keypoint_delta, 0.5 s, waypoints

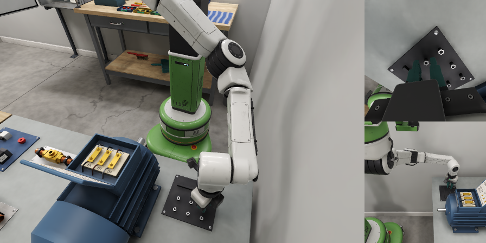R 75 627 241, 0 100 1, -74 1 -67, 21. Base. Camera 664, 0 71 70, 100 0 0

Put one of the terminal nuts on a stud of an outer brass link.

R499510500484500486515500514
